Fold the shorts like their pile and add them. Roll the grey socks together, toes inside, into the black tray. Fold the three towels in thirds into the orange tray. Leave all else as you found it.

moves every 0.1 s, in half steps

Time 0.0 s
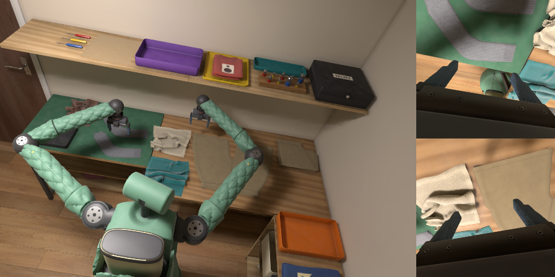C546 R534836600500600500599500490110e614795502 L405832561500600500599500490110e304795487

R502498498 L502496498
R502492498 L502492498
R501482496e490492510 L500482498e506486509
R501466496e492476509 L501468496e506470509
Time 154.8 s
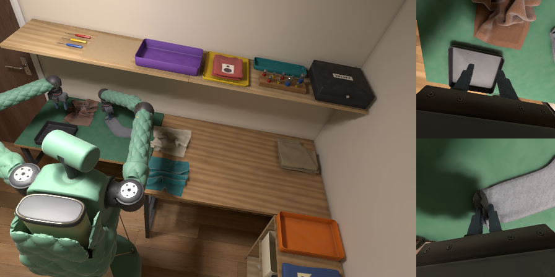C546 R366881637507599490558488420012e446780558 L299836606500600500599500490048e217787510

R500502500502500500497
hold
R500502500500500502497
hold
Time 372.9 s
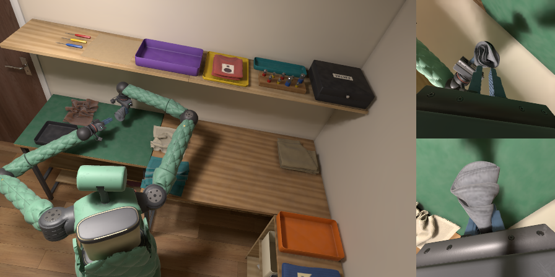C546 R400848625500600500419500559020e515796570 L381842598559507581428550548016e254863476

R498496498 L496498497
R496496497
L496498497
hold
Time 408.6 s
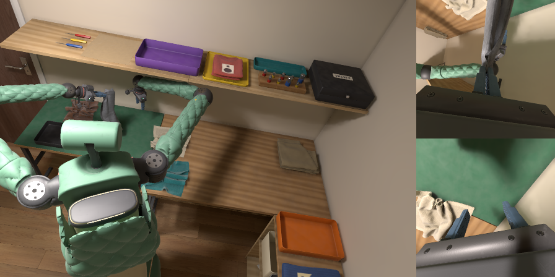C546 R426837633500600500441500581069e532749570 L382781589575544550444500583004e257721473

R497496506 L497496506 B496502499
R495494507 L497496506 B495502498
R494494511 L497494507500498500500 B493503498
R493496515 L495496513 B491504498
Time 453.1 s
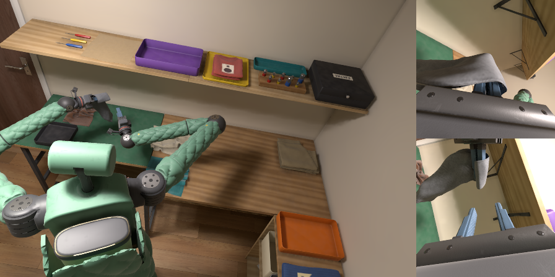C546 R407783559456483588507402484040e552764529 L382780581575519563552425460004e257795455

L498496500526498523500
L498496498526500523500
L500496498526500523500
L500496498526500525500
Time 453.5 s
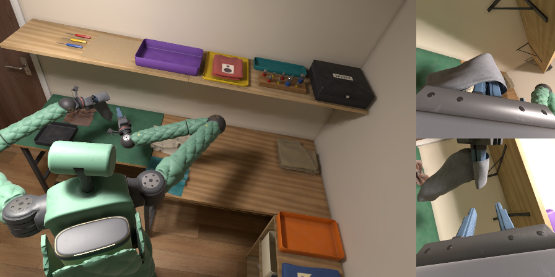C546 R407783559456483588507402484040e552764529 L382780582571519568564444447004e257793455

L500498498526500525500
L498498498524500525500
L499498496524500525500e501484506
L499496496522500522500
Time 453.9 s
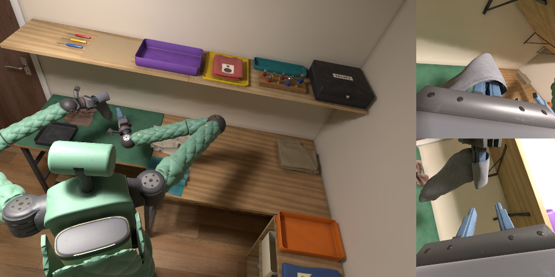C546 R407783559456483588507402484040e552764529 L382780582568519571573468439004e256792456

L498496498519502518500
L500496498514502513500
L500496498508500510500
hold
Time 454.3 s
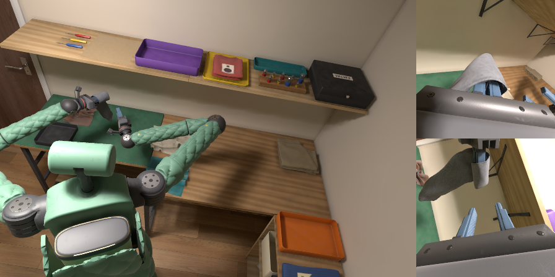C546 R407783559456483588507402484040e552764529 L382780582566519573575482436004e256790456

L499498496
hold
hold
hold
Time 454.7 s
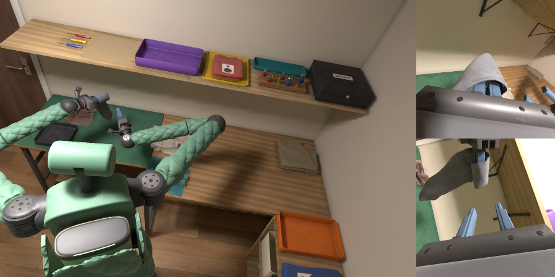C546 R407783559456483588507402484040e552764529 L382780582566519573575483436004e256790456

hold
hold
L499496494
hold
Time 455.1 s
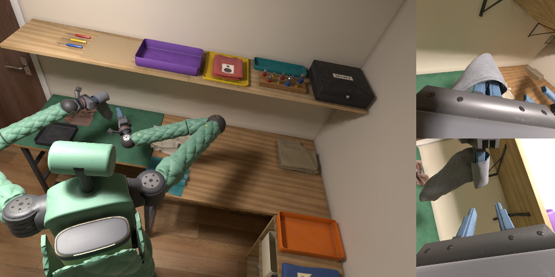C546 R407783559456483588507402484040e552764529 L382780582566519573575483436004e256790456

L499496496
hold
hold
hold
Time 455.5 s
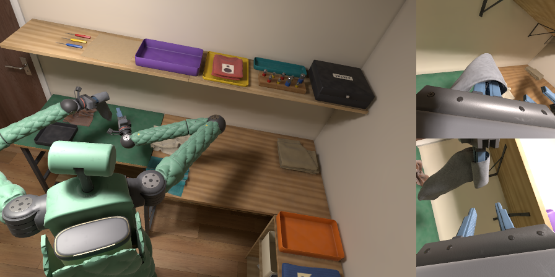C546 R407783559456483588507402484040e552764529 L382780582566519573575483436004e256790456

hold
hold
hold
hold
L501496496504500503500
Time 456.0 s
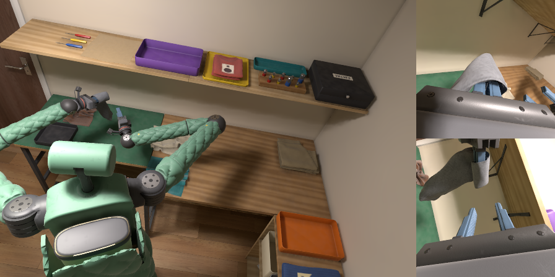C546 R407783559456483588507402484040e552764529 L382780582566519573575483436004e256790456

L501496496507500505500
L499498496512500512500
L498498498515502517500
L498496498520502522500
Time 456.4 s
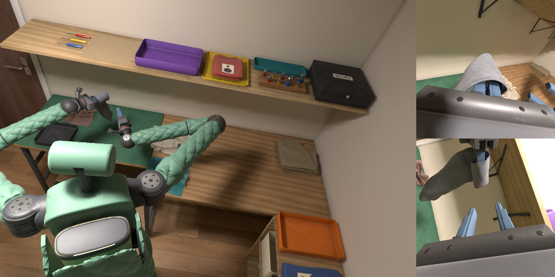C546 R407783559456483588507402484040e552764529 L382780582565518574576494435004e256790456

L498496498524500525500
L500496498524500525500
L500496498524502525500
L498496498524502525500
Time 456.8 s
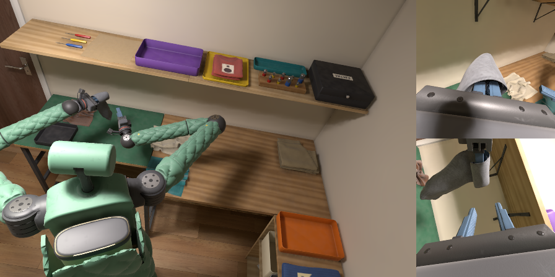C546 R407783559456483588507402484040e552764529 L382780582562517576574519435004e256789456

L498498498523500527500
L498498498523500527500
L498496498524502525500
L498496498523502527500
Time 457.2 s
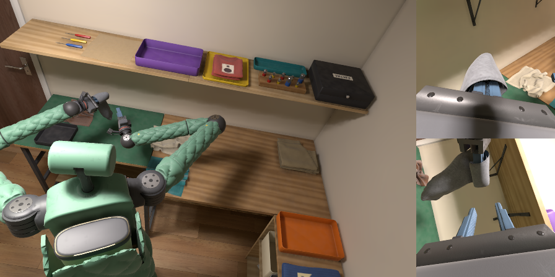C546 R407783559456483588507402484040e552764529 L382780583560515579567544440004e256788456

L498496498523500527500
L498498498521500526500
L500498498521502526500
L499496496521502526500
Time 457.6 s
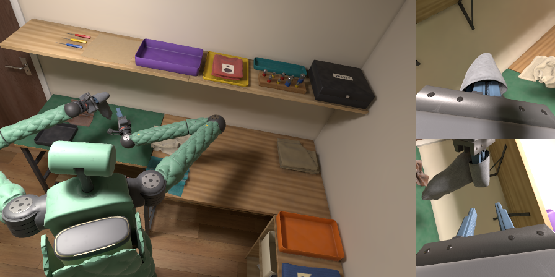C546 R407783559456483588507402484040e552764529 L382780583558514581555566449004e255786456

L499496496523502527500
L498496498523504527500
L500496498521504528500
L501496496521504528500
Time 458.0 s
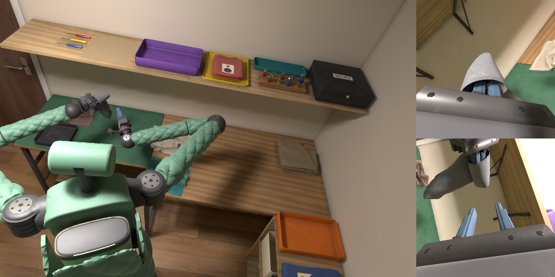C546 R407783559456483588507402484040e552764529 L382780583557512581539583460004e255782456

L501498496521504528500
L499498496521504528500e501472506
L499498496521504528500
L498496498521504526500
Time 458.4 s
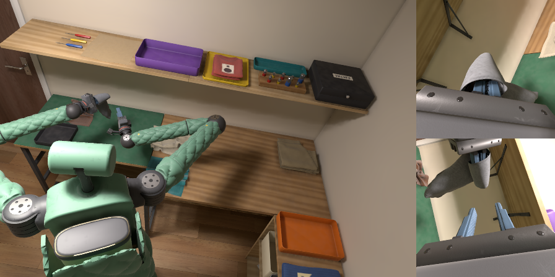C546 R407783559456483588507402484040e552764529 L382780583557511582519595474004e254777457

L498496498521504526500
L499496496523504529500
L501496496521504528500
L501498496521504528500
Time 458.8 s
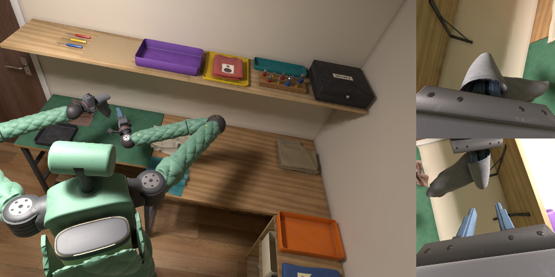C546 R407783559456483588507402484040e552764529 L382780583557510582498599490004e254773457

L498498498521502526500
L498496498521502526500
L499496496521504528500
L499496496521504528500
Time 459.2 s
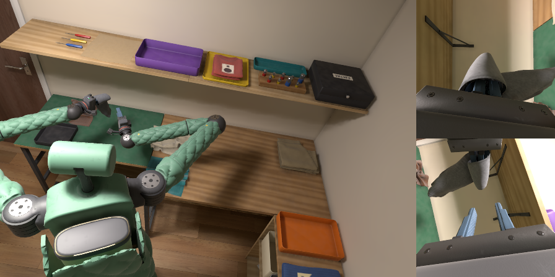C546 R407783559456483588507402484040e552764529 L382780583557509582477597506004e254769457

L498496498521502526500
L500498498521502526500
L501498496521502528500
L499496496521502528500
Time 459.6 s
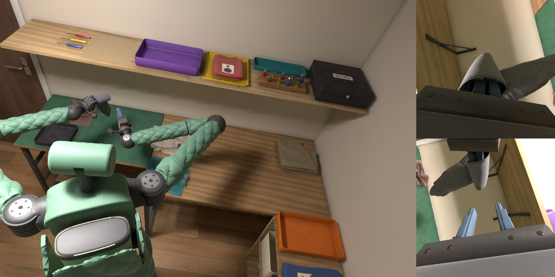C546 R407783559456483588507402484040e552764529 L382780583557507582458588521004e254766457

L499496496523502529500
L498496498523504529500
L498498498521502528500
L498496498521502528500
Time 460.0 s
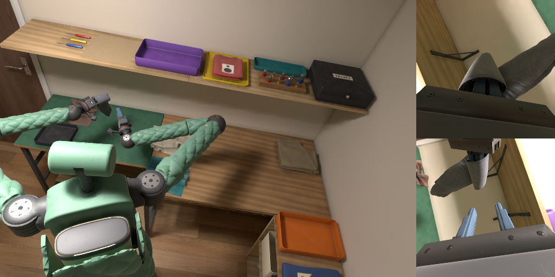C546 R407783559456483588507402484040e552764529 L382780583557506582443575534004e254762457

L501496496521502528500
L501496496521502526500
L499496496521502528500e507484507
L498498498521502528500
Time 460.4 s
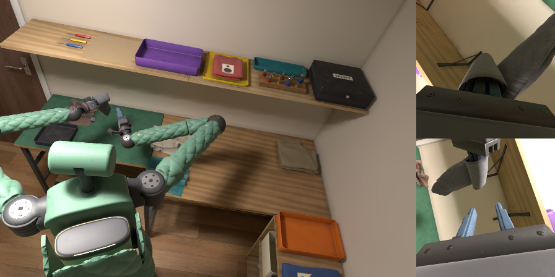C546 R407783559456483588507402484040e552764529 L382780583557505582430555545004e255757458

L498496498521502526500
L499496496520502526500
L499498496516502521500
L499498496511502516500
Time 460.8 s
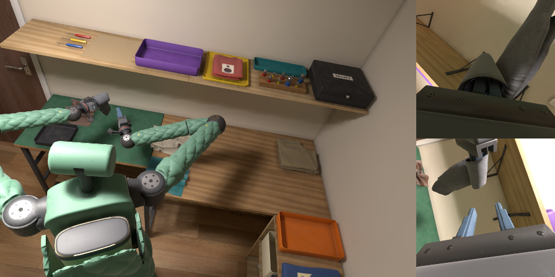C546 R407783559456482588507402484040e552764529 L382781583557504582421531554004e255753458

L498496498506500509500
L498494498503500505500
hold
hold
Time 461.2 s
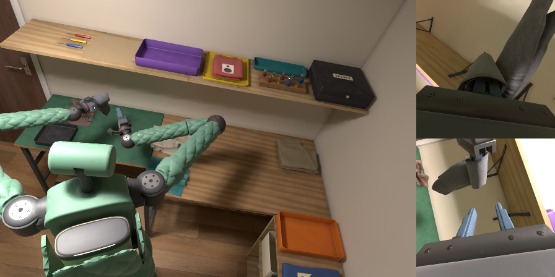C546 R407783559456483588507402484040e552764529 L382780583557504582420526555004e256752458

hold
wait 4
L501496496504500503500
L501496496507500505500
L499496496512502512500
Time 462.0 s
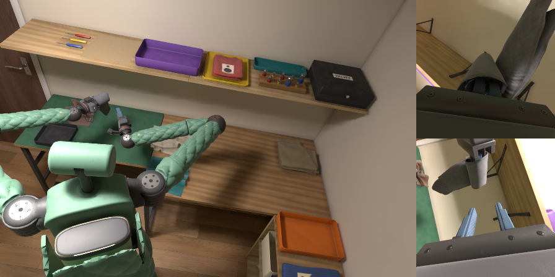C546 R407783559456483588507402484040e552764529 L382781583558503582420522556004e256752458

L499496496517502517500
L499496496522502522500
L499496496524504525500e506512509
L499496496524504525500
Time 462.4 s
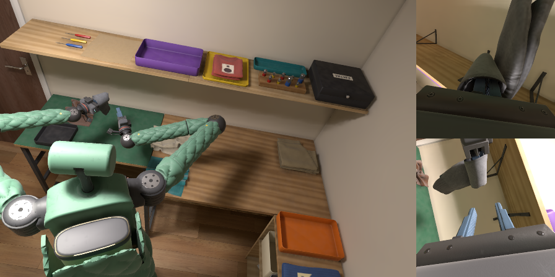C546 R407783559456483588507402484040e552764529 L382780583559501581419502559004e256752458

L499496496526502525500
L499496496526502525500
L501494496526502525500
L501496496526502525500
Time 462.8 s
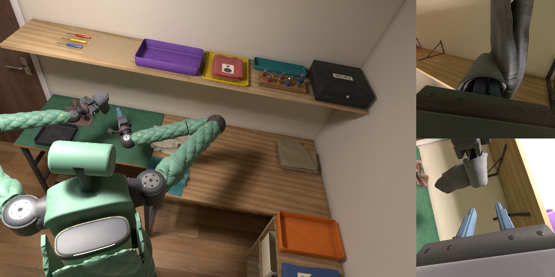C546 R407783559456483588507402484040e552764529 L382780582561496579423472557004e256752459

L501496496526502525500
L499496496524502525500e505506507
L499496496523502527500
L501496496523502527500
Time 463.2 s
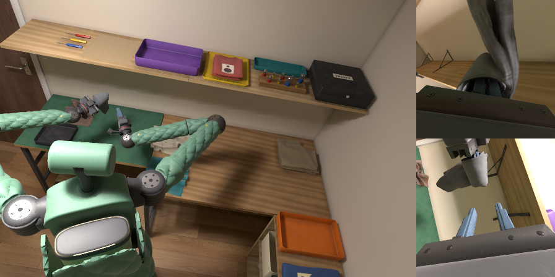C546 R407783559456483588507402484040e552764529 L382780582562494578430451552004e256750459

L501496496526502525500
L499496494524502525500
L499496494524500525500e507496507
L501494494526500525500
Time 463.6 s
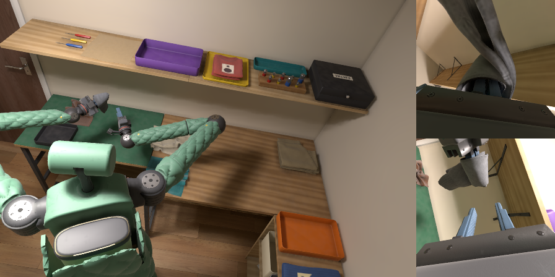C546 R407783559456483588507402484040e552764529 L382780582564492576442430542004e257748459

L501496494526502525500
L501496496524502525500
L501496496524502525500e508496510
L501496496526502525500
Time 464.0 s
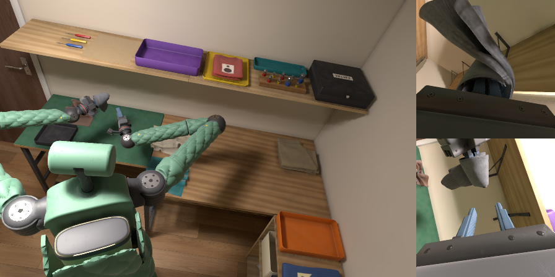C546 R407783559456483588507402484040e552764529 L383780582567491574458414528004e257745459

L499498494526500525500
L499498494524500525500
L499496496524502525500
L501496496526502525500e508496510
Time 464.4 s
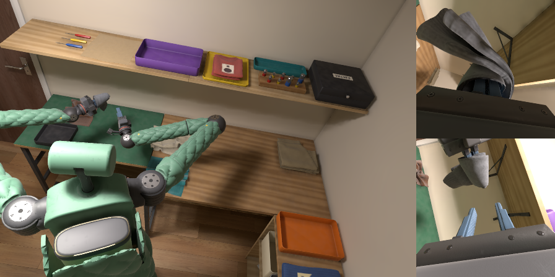C546 R407783559456483588507402484040e552764529 L383781581570490571477403509004e258743460

L501496494526502523500
L501496494526502523500
L499498496526500523500
L499496496526500523500e510490510
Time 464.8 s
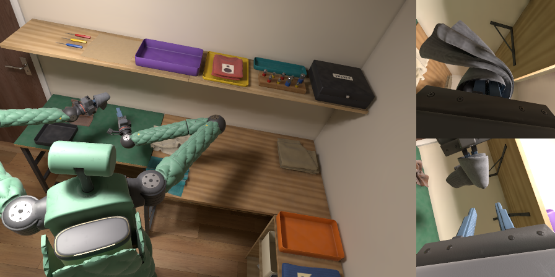C546 R407783559456483588507402484040e552764529 L383781581572489568495401490004e259741460

L499496494526502523500
L501496494526502525500
L501498494526500523500
L499496496526502523500
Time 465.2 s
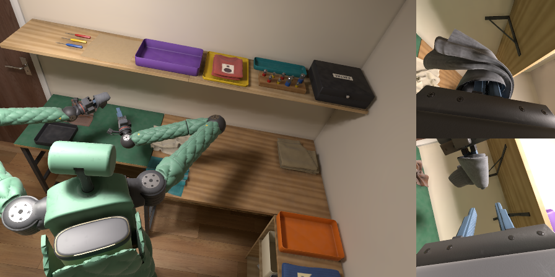C546 R407783559456483588507402484040e552764529 L383781581575489565512405470004e260738460

L499498496526502523500e512492512
L501498494526502523500
L501498494527502521500
L501498494525502519500
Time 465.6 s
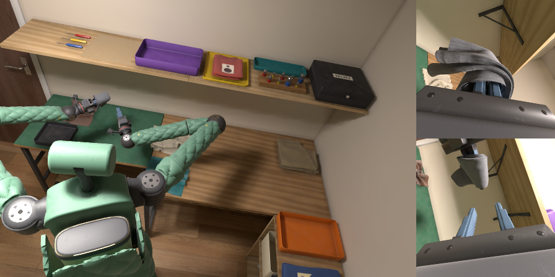C546 R407783559456483588507402484040e552764529 L383781580577490562525414455004e261736461

L499496494523502517500e512496512
L499496496516500511500
L500496498509500508500
hold
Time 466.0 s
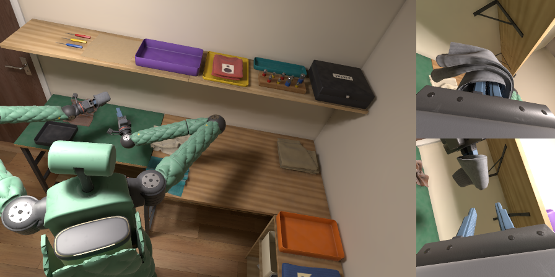C546 R407783559456483588507402484040e552764529 L383781580579490560533424444004e261735461

L499496496
hold
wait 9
R499498496
R499504496e493508505 L498504498e508510510
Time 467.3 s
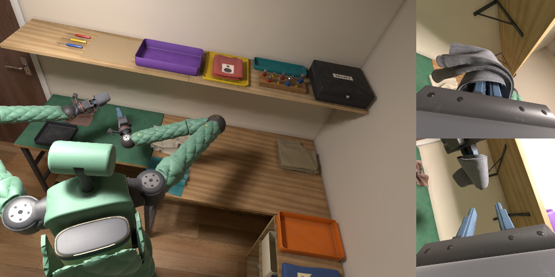C546 R407783559456483588507402484040e552764529 L383781580579490560533423445004e261735461

R498514498e493518505 L498514498e508520510
R498524498e493530505 L499524496e508532510
R498532498e495538503 L499532496e506540509
R499542496e493546503 L499542496e506550511
